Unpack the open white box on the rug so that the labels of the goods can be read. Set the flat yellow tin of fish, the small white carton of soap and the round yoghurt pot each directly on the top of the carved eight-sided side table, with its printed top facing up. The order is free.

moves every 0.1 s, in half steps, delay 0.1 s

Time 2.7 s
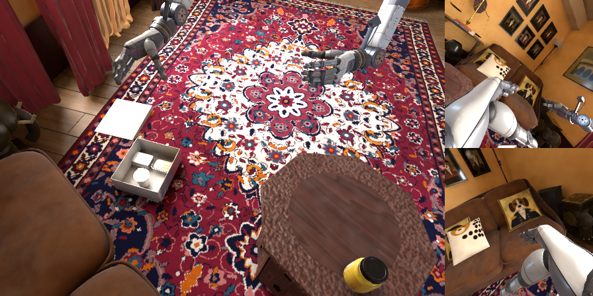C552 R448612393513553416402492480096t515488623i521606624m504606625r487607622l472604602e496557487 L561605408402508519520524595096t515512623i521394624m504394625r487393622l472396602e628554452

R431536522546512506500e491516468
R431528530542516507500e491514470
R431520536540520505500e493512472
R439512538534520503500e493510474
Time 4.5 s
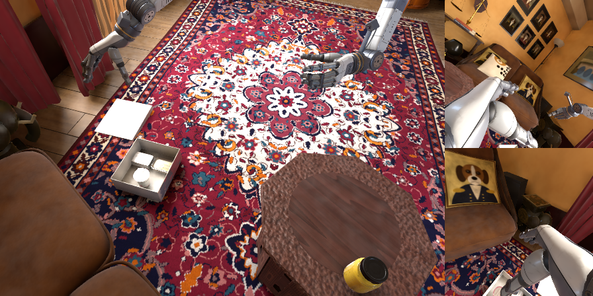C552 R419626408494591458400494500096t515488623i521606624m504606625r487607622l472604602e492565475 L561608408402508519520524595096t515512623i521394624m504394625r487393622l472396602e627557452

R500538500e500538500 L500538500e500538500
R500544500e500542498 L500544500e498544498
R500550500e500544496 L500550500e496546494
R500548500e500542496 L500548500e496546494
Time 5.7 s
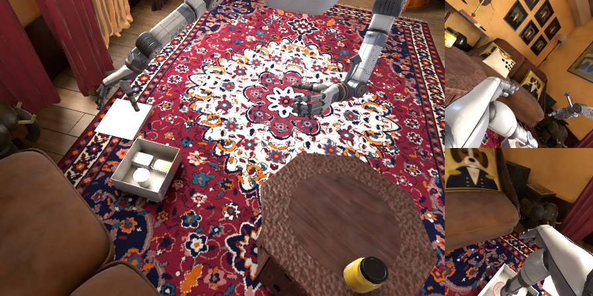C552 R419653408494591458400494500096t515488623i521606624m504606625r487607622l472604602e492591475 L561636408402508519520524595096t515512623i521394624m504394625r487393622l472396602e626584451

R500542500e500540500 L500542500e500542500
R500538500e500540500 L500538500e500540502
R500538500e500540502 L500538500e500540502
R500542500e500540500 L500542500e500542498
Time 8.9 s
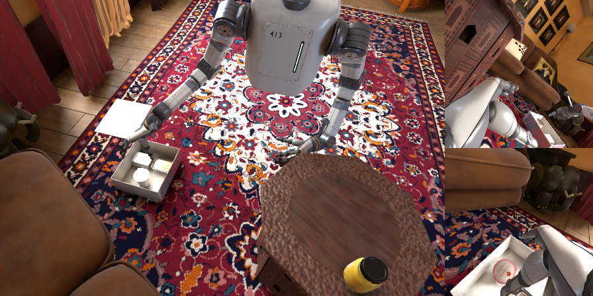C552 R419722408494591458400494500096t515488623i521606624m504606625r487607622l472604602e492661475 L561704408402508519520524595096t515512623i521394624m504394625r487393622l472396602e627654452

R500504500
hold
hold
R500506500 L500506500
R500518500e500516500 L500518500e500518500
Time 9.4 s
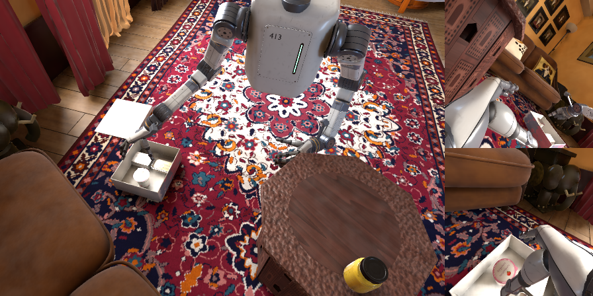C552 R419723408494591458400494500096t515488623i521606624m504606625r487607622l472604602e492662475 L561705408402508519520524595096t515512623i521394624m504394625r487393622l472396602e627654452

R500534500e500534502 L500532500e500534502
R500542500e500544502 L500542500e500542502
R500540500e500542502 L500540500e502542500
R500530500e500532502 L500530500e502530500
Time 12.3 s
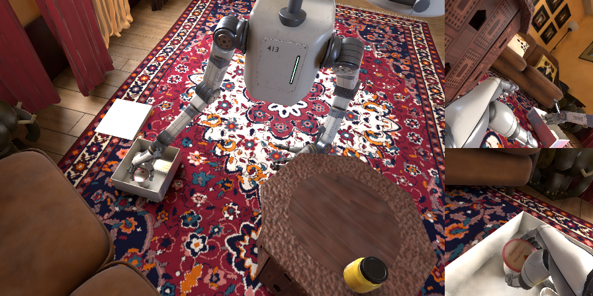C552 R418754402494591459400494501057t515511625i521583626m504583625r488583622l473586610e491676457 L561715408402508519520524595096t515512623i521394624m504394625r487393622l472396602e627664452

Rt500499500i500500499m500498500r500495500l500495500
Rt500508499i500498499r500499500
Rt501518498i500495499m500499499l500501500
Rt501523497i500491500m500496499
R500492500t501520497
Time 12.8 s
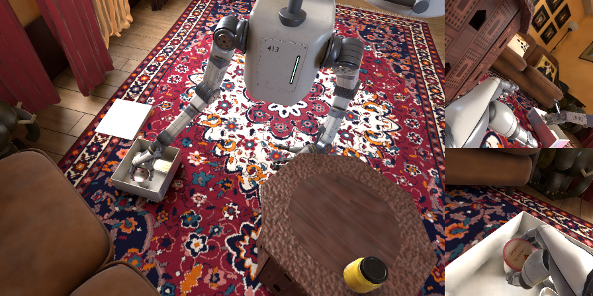C552 R418754402494591459400494501054t515512624i521581625m504581626r488576622l472578610e491676457 L561715408402508519520524595096t515512623i521394624m504394625r487393622l472396602e627664452

R500478500t501521497i499487499m500491499r500498500l500498500
R500458500
R502438498
R506424496
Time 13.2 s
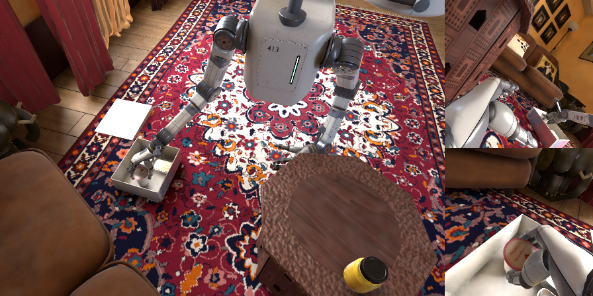C552 R418750402494591459400494501052t515514625i521581625m504581626r488575622l472577609e492676460 L561715408402508519520524595096t515512623i521394624m504394625r487393622l472396602e627664452

R510422496e504492544
R510428496e499490536
R510436494e499492526
R508456496
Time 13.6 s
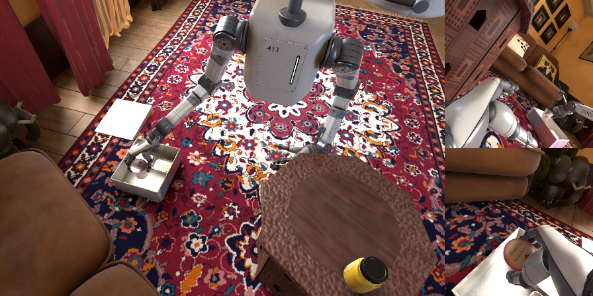C552 R420734401494591459400494501052t515513625i521581625m504580626r488575622l472576609e493674469 L561715408402508519520524595096t515512623i521394624m504394625r487393622l472396602e627664452

R504480498
hold
hold
hold
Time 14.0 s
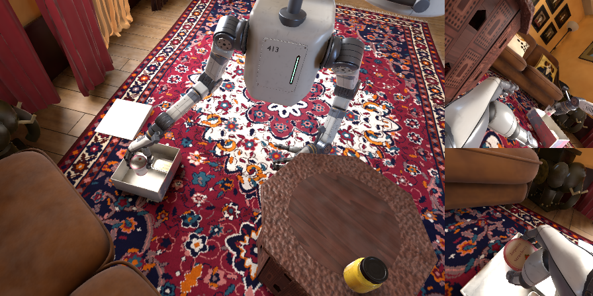C552 R421728401494591459400494501052t515513625i521581625m504580626r488575622l472576609e493674471 L561715408402508519520524595096t515512623i521394624m504394625r487393622l472396602e627664452

R508482490500498500500
R517460477500494500500
R533448463500490500500
R544444448500486500500
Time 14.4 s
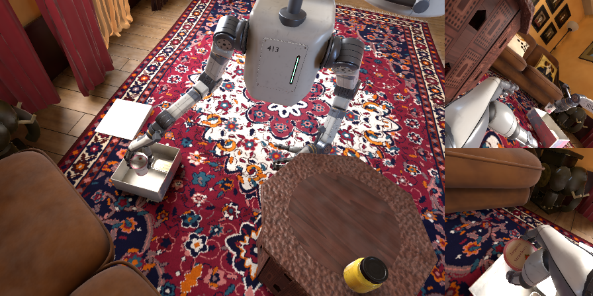C552 R424722397495591459400494498052t515513625i521581625m504580626r488575622l472576609e493674472 L561715408402508519520524595096t515512623i521394624m504394625r487393622l472396602e627664452

R552440438500484500500
R556436434500482500500
R558436432500480500500e485502476
R560438432500478500500e481502471
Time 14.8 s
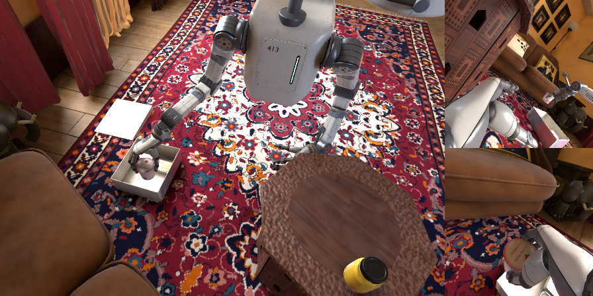C552 R435709384500591459401493486052t515513625i521581625m504580626r488575622l472576609e493675468 L561715408402508519520524595096t515512623i521394624m504394625r487393622l472396602e627664452

R560438434500478500500e483504463
R560438436500478498500e483504457
R560436436498478498500e482502451
R560436438498478500500e482500445
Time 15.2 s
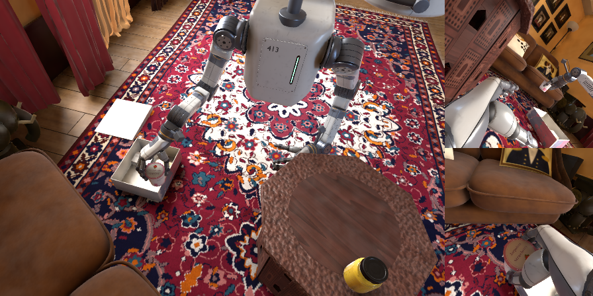C552 R449696369507591459405494470052t515513625i521581625m504580626r488575622l472576609e489676460 L561715408402508519520524595096t515512623i521394624m504394625r487393622l472396602e627665452

R564436438500476500500e484498441
R562436442500476500500e486494434
R564434444500476500500e488490430
R566432446500476500500
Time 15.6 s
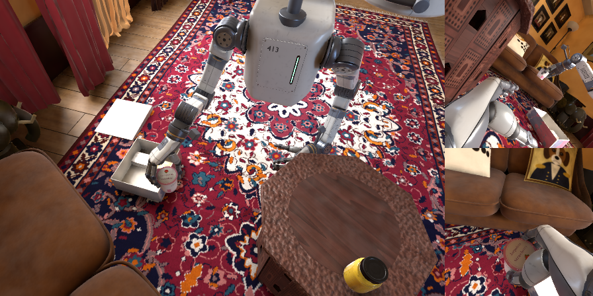C552 R463682356513591461412493454052t515513625i521581625m504580626r488575622l472576609e486675447 L561715408402508519520524595096t515512623i521394624m504394625r487393622l472396602e627664452

R568430448500476498500
R568432452500476498500
R571432456498474500500
R573434459498474500500e492468432
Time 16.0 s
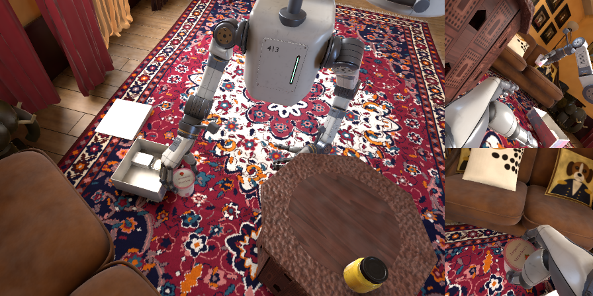C552 R478667345521591464421494439052t515513625i521581625m504580626r488575622l472576609e485671431 L561715408402508519520524595096t515512623i521394624m504394625r487393622l472396602e627664452

R577432461500474500500e486460430
R579432465500476500500e486454432
R583436471500476498500e490452436
R587440473500474498500e488446440
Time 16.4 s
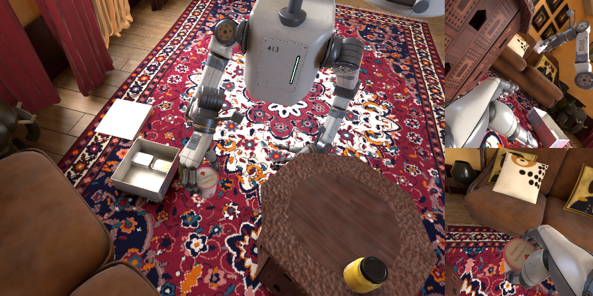C552 R495653338527591469434493425052t515513625i521581625m504580626r488575622l472576609e483663416 L561715408402508519520524595096t515512623i521394624m504394625r487393622l472396602e627664452

R589446477498474500500e486442446
R593448479498476500500e486438448
R597456479498476498500e492436450
R599462481498476498500e502436454
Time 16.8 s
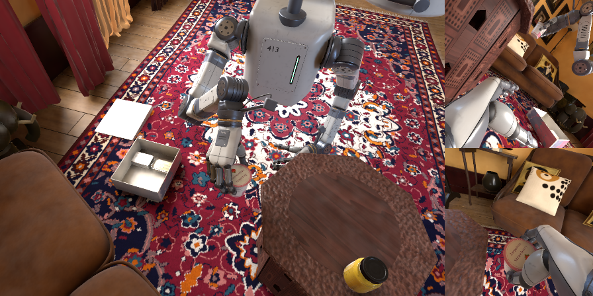C552 R515641333532591474449493414052t515513625i521581625m504580626r488575622l472576609e481651403 L561715408402508519520524595096t515512623i521394624m504394625r487393622l472396602e627664452

R601468481498476498500e507438460
R601474481498476498500e513436462
R605482478496478498500e519442465
R605488476496480498500e537458469
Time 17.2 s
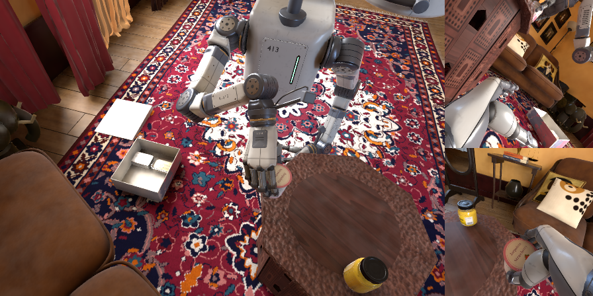C552 R537635329536591479465492407052t515513625i521581625m504580626r488575622l472576609e482636394 L561715408402508519520524595096t515512623i521394624m504394625r487393622l472396602e627664452

R607496474498478498500
R605502472500478498500e563472474
R607510470500480500500e555456476
R603516470502482500500e555444478
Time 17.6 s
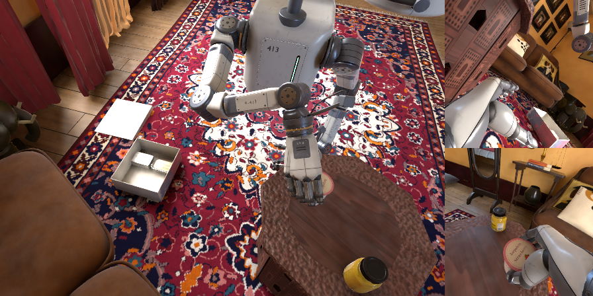C552 R560635323540591484480492402052t515513625i521581625m504580626r488575622l472576609e493628387 L561715408402508519520524595096t515512623i521394624m504394625r487393622l472396602e627664452

R589524473502484500500e553452484
R577528473502486500500e550462492
R563534478502490498500e544474496
R551538482500494498500e538482499
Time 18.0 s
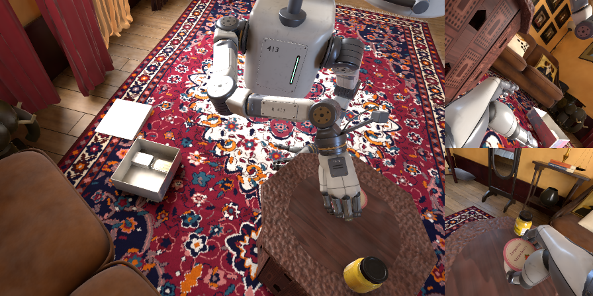C552 R579641317540591491491494401052t515513625i521581625m504580626r488575622l472576609e505617384 L561715408402508519520524595096t515512623i521394624m504394625r487393622l472396602e627664452

R536540487e530492499
R522536491e518494499
R512528496m501492497e508496500
R506520498e504500500
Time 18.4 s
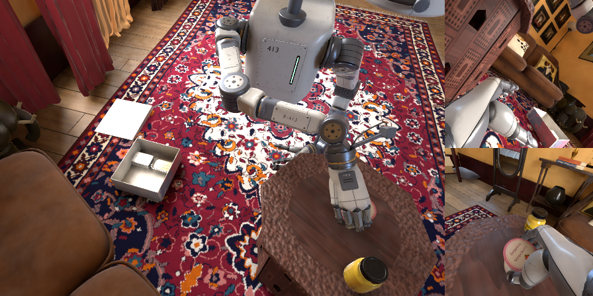C552 R585649315541591491492494401052t515513625i521581625m504580626r488575622l472576609e512615383 L561715408402508519520524595096t515512623i521394624m504394625r487393622l472396602e627665452

R502516500e502504500
Re500502500
hold
hold
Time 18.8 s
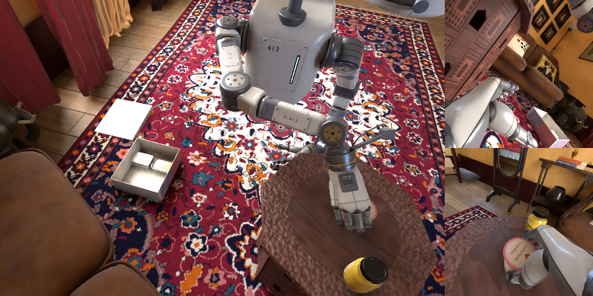C552 R586649315541591491492493401052t516513625i521580625m504580624r488574622l472576609e512614383 L561715408402508519520524595096t515512623i521394624m504394625r487393622l472396602e627664452

Rt499516498i500492500m500495500
Rt500505500i500497500m500498500
Rt500499500i500501500m500501500r500501500l500501500
Rt500497500i500503500m500503500r500504500l500504500
Rt500495500i500505500m500505500r500506500l500506500
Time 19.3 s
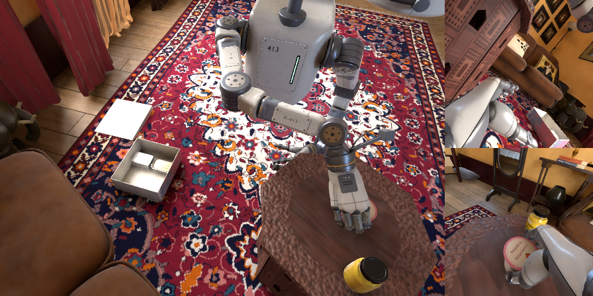C552 R586650315541591491492494401054t517512625i521581625m504581625r488575622l472577609e512614383 L561715408402508519520524595096t515512623i521394624m504394625r487393622l472396602e627664452

Rt499482499i500517499m500516500r500517501l500516498
R500500500500498500500i500517500m500516501r500517500l500517496
R500500500t499488500i500511500r500517499
hold
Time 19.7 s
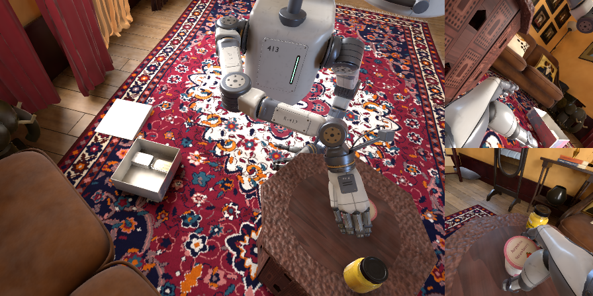C552 R586651315541591491493494400087t516496624i521599625m504597625r487592622l472594607e512614383 L561715408402508519520524595096t515512623i521394624m504394625r487393622l472396602e627664452

hold
R500498500t500501500
R498482502e498484498
R490460502e492466498
